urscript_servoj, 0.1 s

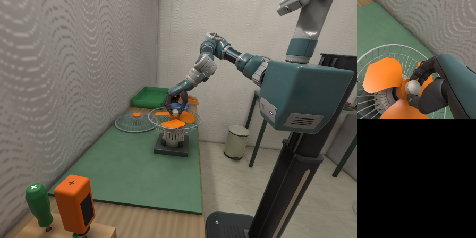R joints 116 43 -113 133 -117 71 -88, 451 -54 192, 0 1 -100, 100 9 0, 21, tips 15 29 124, 24 65 125, 6 64 124, -10 40 63, -21 40 57. Torso joints 682. Base. Camera 420 621 464, 2 -91 -42, -99 -6 8
servoj([2.0272, 0.7438, -1.9668, 2.3182, -2.0493, 1.2411, -1.5375])
rq_move(199)
set_thumb([0.015, 0.029, 0.124])
set_index([0.024, 0.065, 0.125])
set_middle([0.006, 0.064, 0.124])
set_ring([-0.010, 0.040, 0.063])
set_little([-0.021, 0.040, 0.057])
set_torso([0.682])
set_base([0.000, 0.000, 0.0000])

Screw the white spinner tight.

servoj([2.0176, 0.5435, -1.9400, 2.2393, -1.9108, 1.5639, -1.0073])
rq_move(239)
set_thumb([0.017, 0.053, 0.115])
set_index([0.022, 0.053, 0.121])
set_middle([0.005, 0.052, 0.119])
set_ring([-0.010, 0.040, 0.061])
set_little([-0.021, 0.040, 0.056])
